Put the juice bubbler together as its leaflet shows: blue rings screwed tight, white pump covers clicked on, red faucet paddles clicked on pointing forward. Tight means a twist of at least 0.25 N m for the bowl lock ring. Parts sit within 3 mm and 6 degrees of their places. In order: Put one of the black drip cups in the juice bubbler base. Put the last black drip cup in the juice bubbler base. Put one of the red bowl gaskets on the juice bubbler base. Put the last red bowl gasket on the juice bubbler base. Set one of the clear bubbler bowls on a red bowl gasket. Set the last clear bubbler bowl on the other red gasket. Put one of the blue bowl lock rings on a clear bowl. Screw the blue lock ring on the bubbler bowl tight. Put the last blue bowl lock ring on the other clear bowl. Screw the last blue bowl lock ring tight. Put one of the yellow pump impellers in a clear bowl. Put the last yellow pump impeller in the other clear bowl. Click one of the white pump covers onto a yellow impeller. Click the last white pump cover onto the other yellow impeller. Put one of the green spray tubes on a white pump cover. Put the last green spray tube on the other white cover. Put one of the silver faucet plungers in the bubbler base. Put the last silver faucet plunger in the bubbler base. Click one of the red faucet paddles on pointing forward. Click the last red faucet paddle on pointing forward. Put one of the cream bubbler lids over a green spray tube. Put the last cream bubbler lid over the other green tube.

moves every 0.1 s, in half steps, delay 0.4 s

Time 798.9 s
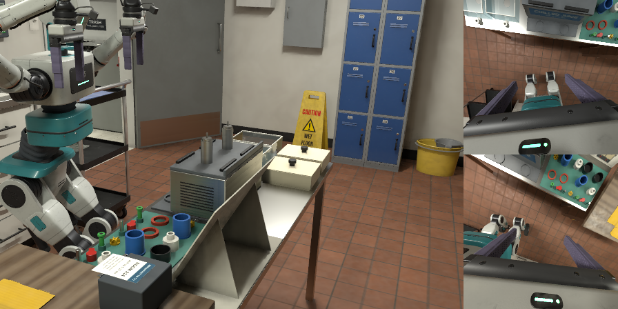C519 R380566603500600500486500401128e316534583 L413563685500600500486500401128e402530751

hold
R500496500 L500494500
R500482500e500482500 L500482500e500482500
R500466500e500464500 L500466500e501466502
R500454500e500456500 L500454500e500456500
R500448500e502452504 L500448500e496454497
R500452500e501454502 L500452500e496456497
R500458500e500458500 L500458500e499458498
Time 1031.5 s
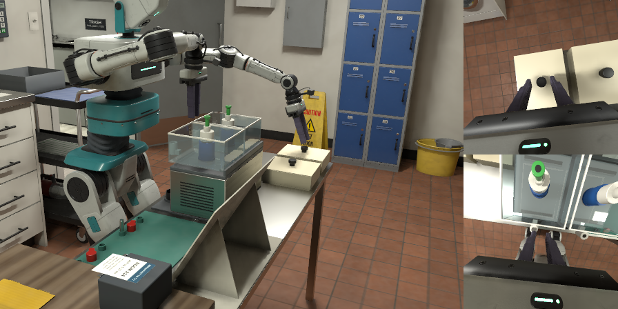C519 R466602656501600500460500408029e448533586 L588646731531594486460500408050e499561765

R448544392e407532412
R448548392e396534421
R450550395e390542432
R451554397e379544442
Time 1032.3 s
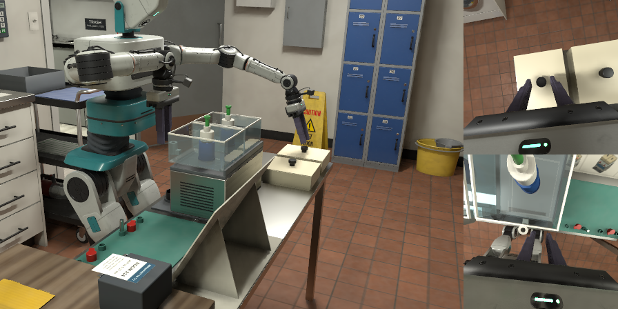C519 R446618611500600501460501408029e406547547 L588646731531594486460500408050e499561765

R453554396
R453558398
R455564402
R461572415
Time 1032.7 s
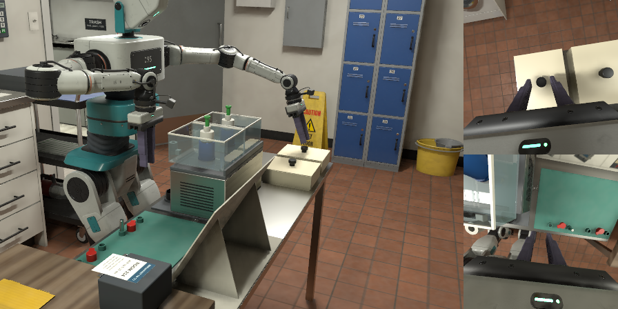C519 R434631586500600501460501408029e375556543 L588646731531594486460500408050e499561765

R470574432
R482560458
R492540482
R498522495
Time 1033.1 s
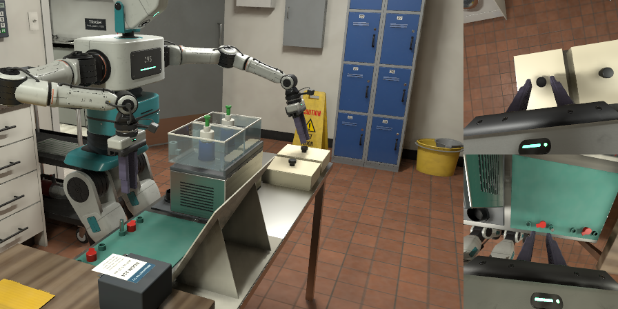C519 R426644568500600501460501408029e355559548 L588646731532594486460500408050e499561765

R499510498
R502504499
hold
hold
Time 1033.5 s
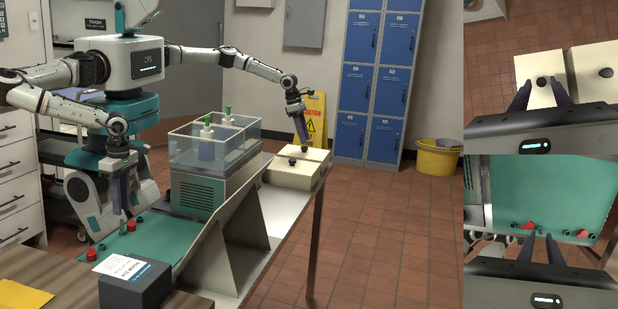C519 R423654562500600500460500408029e354559548 L588646731531594486460500408050e499561765

hold
R499518503
R499534503
R501534502
R500526500
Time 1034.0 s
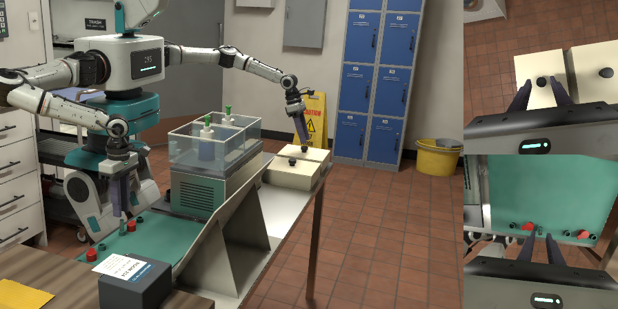C519 R423655562500600500460500408029e355560548 L588646731532594486460500408050e499561765

R500516500
R502508499
R500504500
hold
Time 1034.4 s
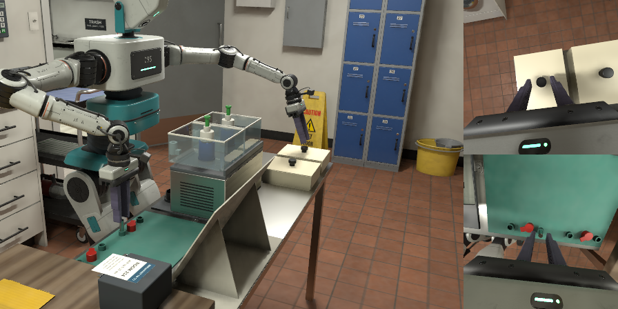C519 R423661562500600500460500408029e358560547 L588646731531594486460500408050e499561765

hold
R500500500500500500471
hold
hold
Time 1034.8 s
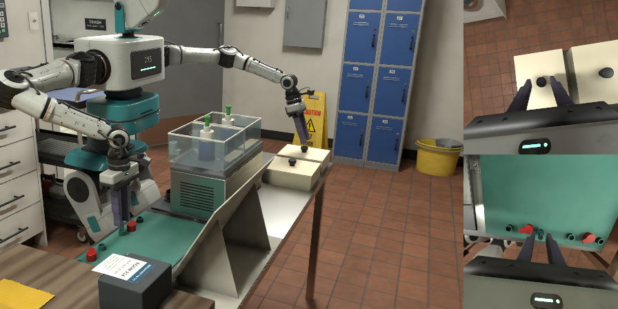C519 R423663562500600500460500408029e358561547 L588646731532594486460500408050e499561765

hold
hold
hold
hold
hold
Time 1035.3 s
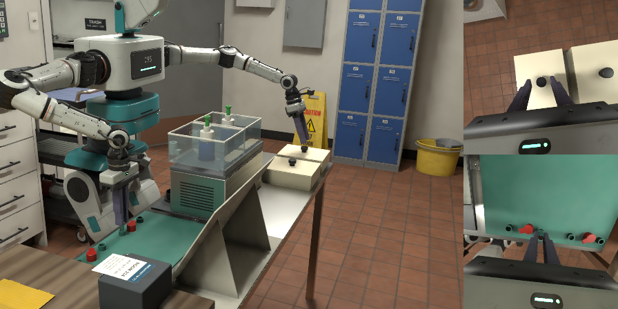C519 R423663562500600500460500408012e358561547 L588646731531594486460500408050e499561765

R501474502
R503444507
R516424532
R531414561
R541416578
R544422590e578488479 Le501500502
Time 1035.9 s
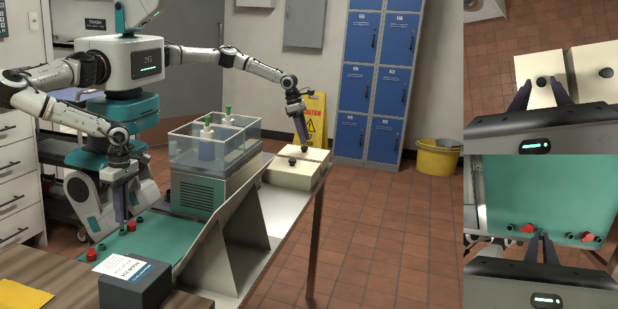C519 R424657563500600500460500408012e356560548 L588646731531594486460500408050e499561765

R546424596e598480479
R547424593e612472486
R546426596e617466493
R548426595e625458506
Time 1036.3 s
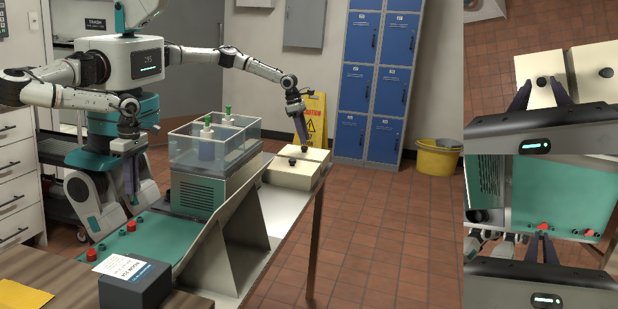C519 R433636581500600499460499408012e366558545 L588646731532594486460500408050e499561765

R547426593e625448522
R547424593503500501500
R545426594
R544434590
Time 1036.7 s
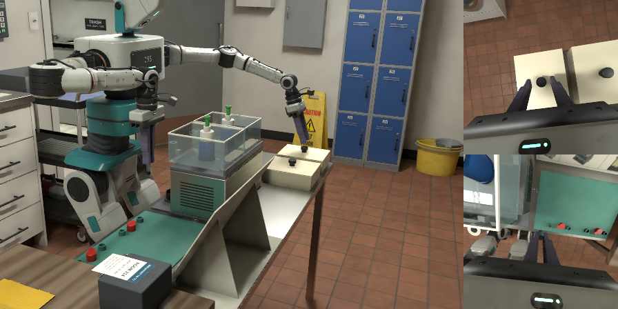C519 R442622600500600499460499408012e392551544 L588646731532594486460500408050e499561765

R537458575
R527482558
R516506532
R507522512
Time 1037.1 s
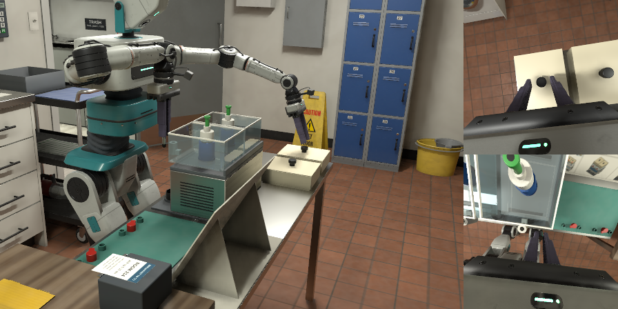C519 R452604622499600499460499408012e417539553 L588646731532594486460500408050e499561765

R501522502
R500512500
hold
hold
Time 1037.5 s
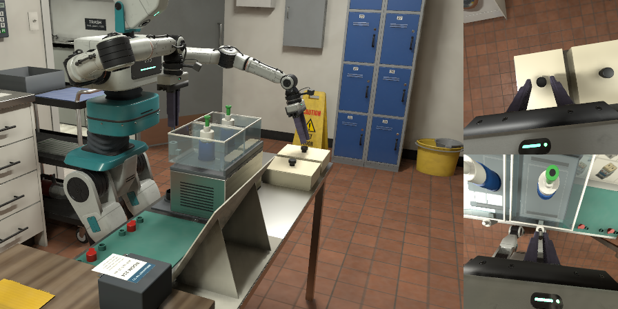C519 R455606628499600500460500408012e426538559 L588646731532594486460500408050e499561765

hold
hold
R500500500
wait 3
R500502500
R500506500
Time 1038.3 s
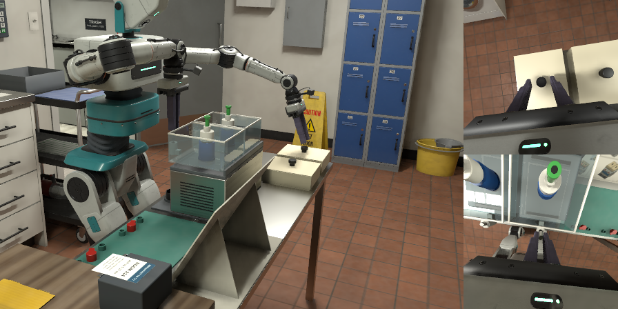C519 R455607628500600500460500408012e426538559 L588646731531594486460500408050e499561765

R498508501
R498510501
R500510500
R502510499
R500510500
R500510500
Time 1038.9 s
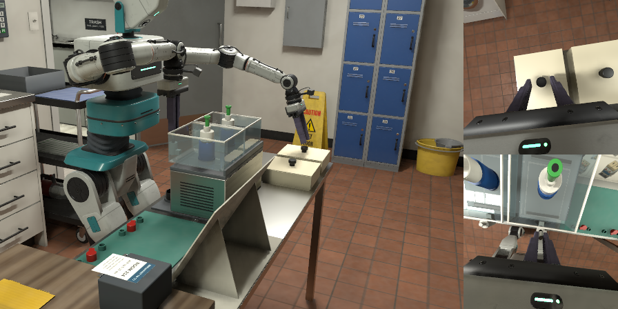C519 R455609628500600500460500408012e426539559 L588646731531594486460500408050e499561765

R500510500
R500510500
R500510500
R500510500e501496502
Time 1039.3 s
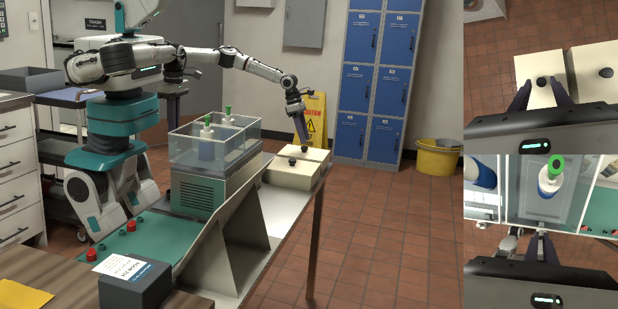C519 R455611628499600500460500408012e427540559 L588646731532594486460500408050e499561765

R500510500e501496502
R500510500
R500510500
R500510500
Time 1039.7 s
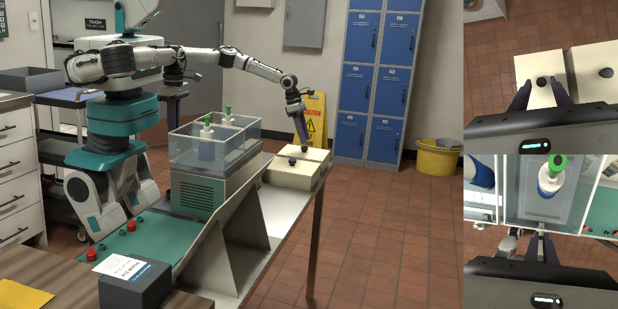C519 R455613628500600500460500408012e427541559 L588646731531594486460500408050e499561765

R500510500
R500510500
R500510500
R500508500
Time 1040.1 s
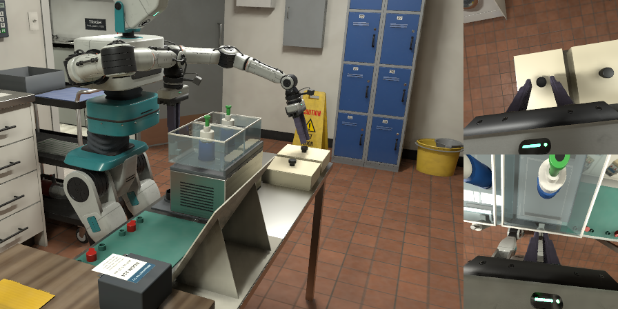C519 R455616628500600500460500408012e427542559 L588646731531594486460500408050e499561765

hold
hold
R500500500
hold
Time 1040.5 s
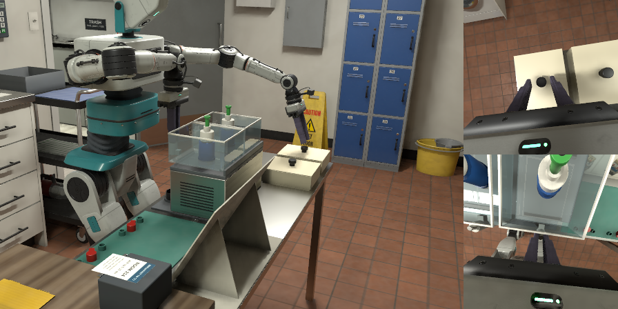C519 R455618628500600500460500408012e428543559 L588646731532594486460500408050e499561765

hold
hold
R500500500500500500515
R500500500500500500514
R500502500
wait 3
R499474498
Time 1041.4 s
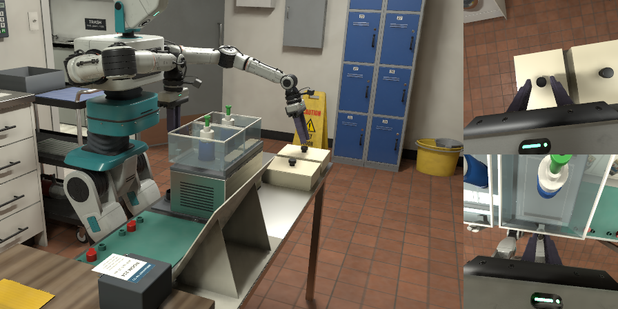C519 R455618628500600500460500408026e428543559 L588646731531594486460500408050e499561765

R495452493500504500514
R484454472499508498500
R469472450500512500500
R454498424500518500500
R441522406500524500500
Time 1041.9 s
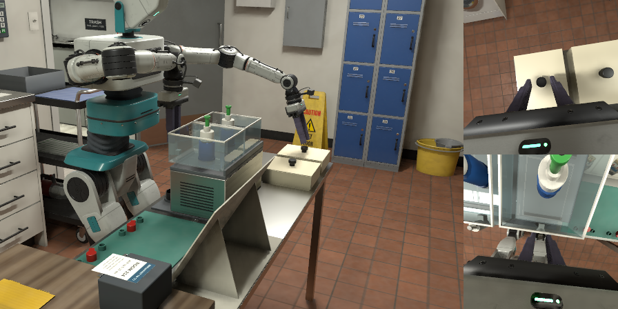C519 R455612628500600500459500409026e426540558 L588646731531594486460500408050e499561765

R436540399499526503500
R438548398499526503500
R441550399498528501500
R441552399498530501500
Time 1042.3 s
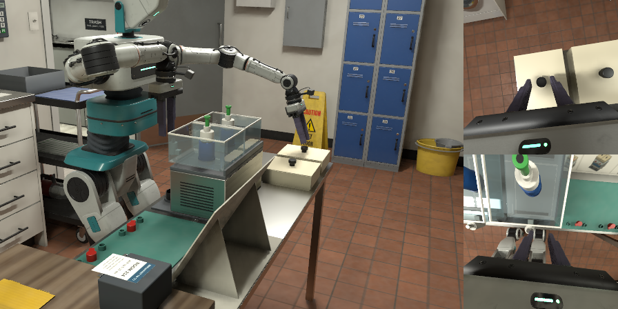C519 R447610615501600500450501414040e406544548 L588646731531594486460500408050e499561765

R444552398498530501500
R446550397498530501500
R447550394498530501500
R451552393498530501500e413516540
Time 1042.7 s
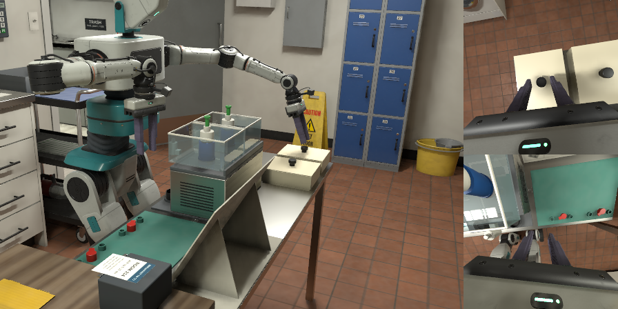C519 R432622590500600501430501428040e372554544 L588646731531594486460500408050e499561765

R455552391496528502500e435512535
R458550389496528502500e453510527
R463550390497528499500e471504519
R469550389497526499500e486500508
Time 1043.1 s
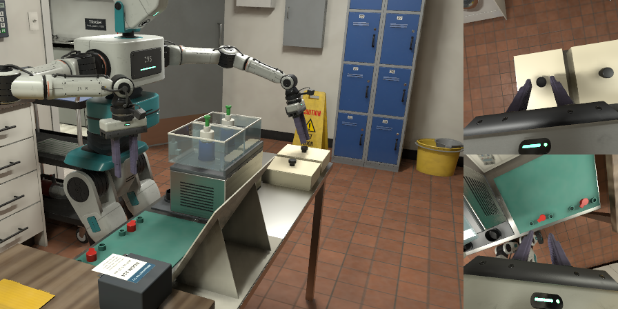C519 R422632570500600501417501444040e347559552 L588646731531594486460500408050e499561765

R475548393498524501500e507502497
R484544402498520501500
R493538429497514499500
R496532460497508499500
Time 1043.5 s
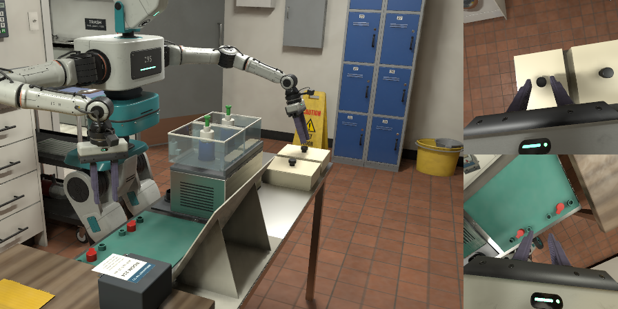C519 R412644543500600501406501465040e340561556 L588646731532594486460500408050e499561765

R501520482498504501500
R501510493498502501500
hold
hold
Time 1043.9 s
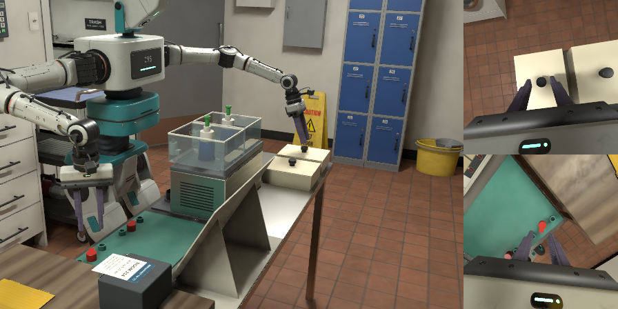C519 R409653527500600501403500476040e344560554 L588646731531594486460500408050e499561765

hold
R502520499
R502544499
R502560499
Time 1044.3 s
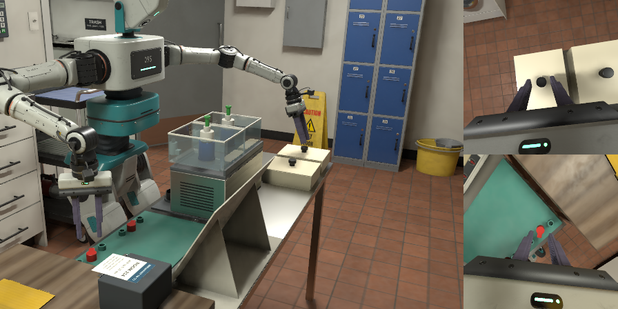C519 R410654527500600500403500476040e345560553 L588646731531594486460500408050e499561765

R503564501
R501552502499500498500
R500532500
R500516500
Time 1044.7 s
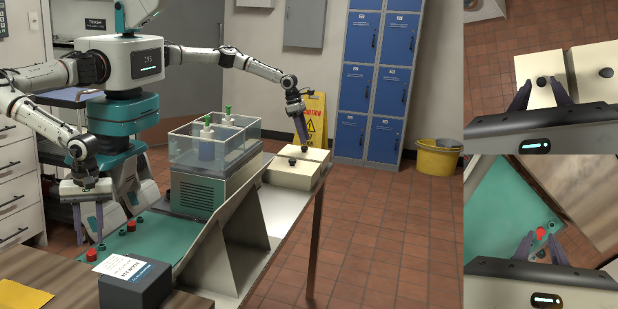C519 R410663526500600500403500476040e348560551 L588646731531594486460500408050e499561765

R500508500
R500504500
hold
hold
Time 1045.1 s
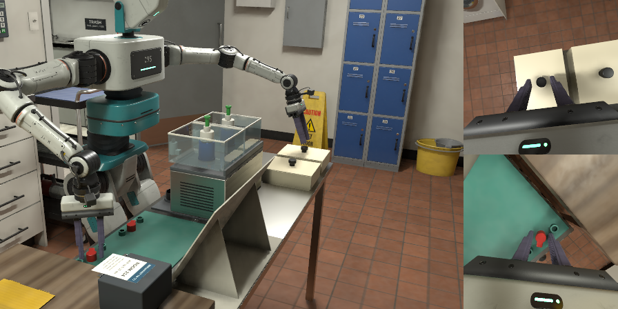C519 R410671527500600500403500476040e353560549 L588646731532594486460500408050e499561765

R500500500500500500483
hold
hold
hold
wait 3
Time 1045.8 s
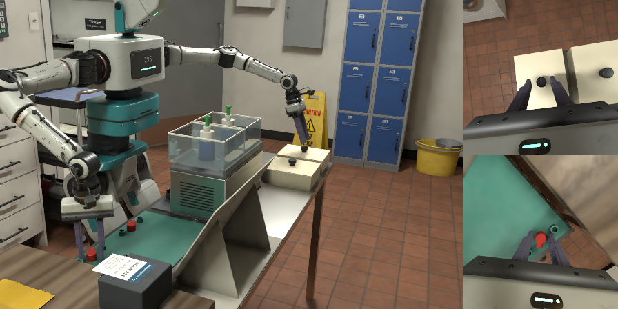C519 R410672527500600500403500476034e353560549 L588646731531594486460500408050e499561765

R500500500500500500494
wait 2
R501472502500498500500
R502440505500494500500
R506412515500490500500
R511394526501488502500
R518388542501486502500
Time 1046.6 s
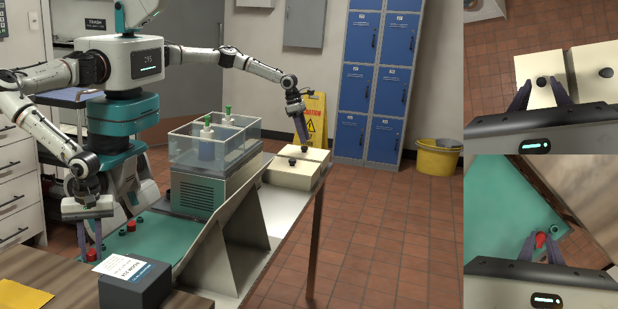C519 R410669527500600500403500476027e351560550 L588646731531594486460500408050e499561765

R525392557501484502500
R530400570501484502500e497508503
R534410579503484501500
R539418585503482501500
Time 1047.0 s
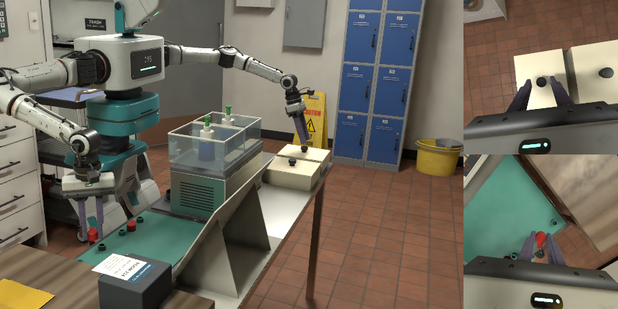C519 R412650531501600499405500469028e343559554 L588646731532594486460500408050e499561765

R543424593503482501500
R543432599503482501500
R545438603503482501500
R546442606502482499500
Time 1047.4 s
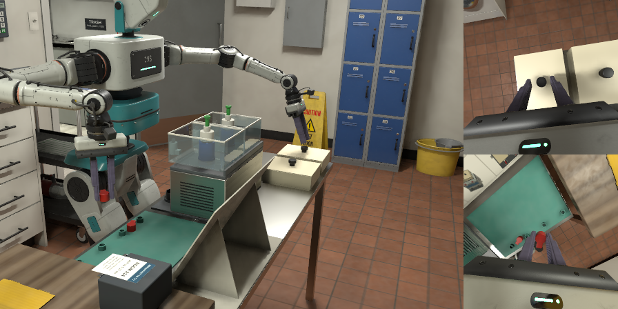C519 R419629546501600499410500457027e345560553 L588646731532594486460500408050e499561765

R549446607502480499500
R550452609503480501500
R549456612503480501500e625450487
R550458614503480501500
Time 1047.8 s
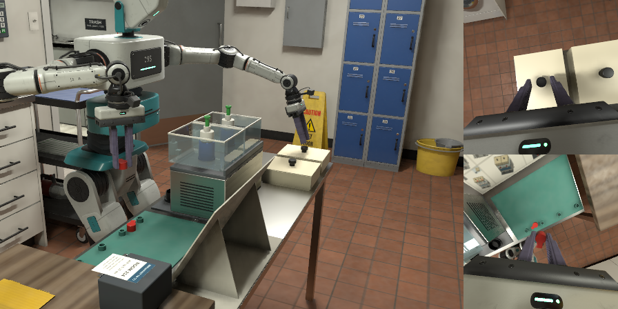C519 R428614568500600499416500445027e359556547 L588646731532594486460500408050e499561765

R549460612503482501500
R550464614502482499500
R550466615502480499500e632446547
R551468617503480501500e625448561
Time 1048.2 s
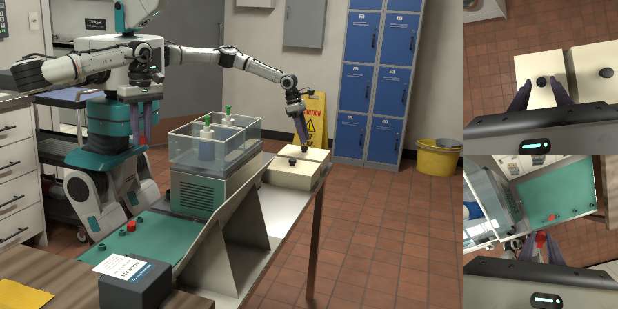C519 R440603594500600499427499432027e386546544 L588646731532594486460500408050e499561765

R551472617504482500500e615456574
R554478618504482498500e606464583
R554484618502482499500
R552492619502484499500
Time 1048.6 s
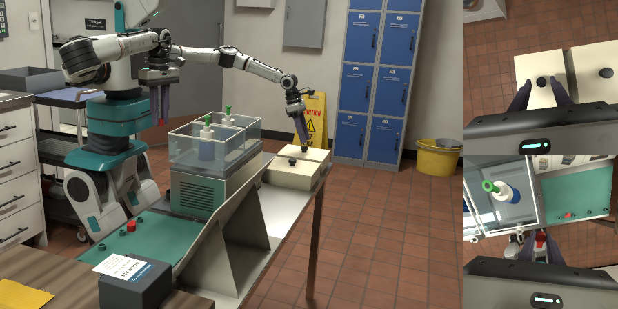C519 R449596616500600498436499423027e416534554 L588646731532594486460500408050e499561765

R552504619504484498500
R550526614504484498500
R546548604501484497500
R534570579501486497500e546528571
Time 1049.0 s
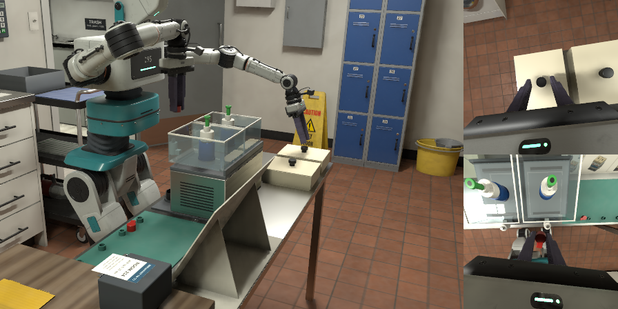C519 R462591644500600499448499414027e438528574 L588646731532594486460500408050e499561765

R522584551502490499500e532536543
R511572526504492498500e520534520
R504550509
R502526504
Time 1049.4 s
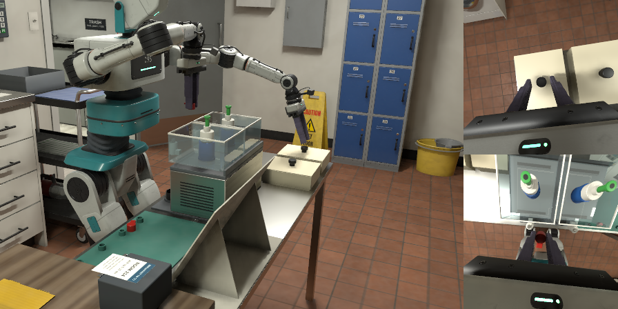C519 R471601665500600499459499409027e451531594 L588646731532594486460500408050e499561765

R501512502
hold
R500502500
hold
